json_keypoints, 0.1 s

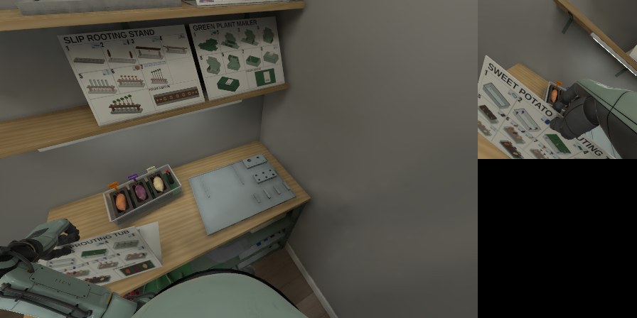R 456 451 333, 5 1 -100, 99 10 5, 0, tips 20 48 148, 31 64 150, 2 62 149, -14 52 67. Base. Camera 108 -21 948, 68 -19 -71, -27 -96 0
{"arm": {"points": [450.1, 449.8, 452.4, 445.9, 450.1, 332.1, 465.7, 452.2, 333.1], "thumb": [20.0, 47.8, 147.7], "index": [31.2, 64.1, 149.7], "middle": [1.9, 62.1, 148.7], "ring": [-13.6, 52.1, 67.3]}, "base": [0.0, 0.0, 0.000]}

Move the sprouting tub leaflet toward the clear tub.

{"arm": {"points": [460.8, 413.5, 454.8, 456.9, 412.8, 334.5, 476.8, 414.8, 335.5], "thumb": [23.3, 80.8, 131.8], "index": [26.5, 46.3, 141.7], "middle": [6.0, 47.1, 139.6], "ring": [-13.6, 52.2, 67.3]}, "base": [-0.2, 0.0, 0.000]}
